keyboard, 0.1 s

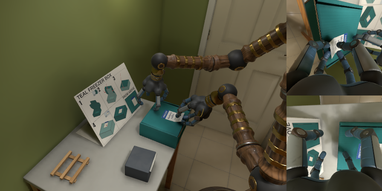R 77 733 962, -7 98 16, 32 18 -93, 100, tips 0 -60 179, 60 0 178, 0 60 179, -60 0 179. L 235 735 840, -57 77 29, -80 -45 -39, 34, tips 0 24 179, 28 -5 180, 3 -29 180, -24 0 179. Base. Camera 1671, 2 59 81, 100 -4 0

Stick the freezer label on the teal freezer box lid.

R> z2 L> z8 index -1 1 -1 middle -1 2 -1
